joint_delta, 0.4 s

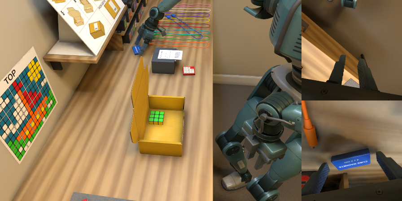R joints 75 81 -124 59 156 -23 -58, 403 -685 802, 53 -6 -85, 11 99 0, 97. L joints 96 56 -112 129 82 -75 74, 336 203 922, -1 0 -100, -1 100 0, 26. Torso joints 423. Base. Camera 709 490 1553, -20 -69 -69, -94 34 -6

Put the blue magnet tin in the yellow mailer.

R481493515492509501494471 L499499499499498501500500
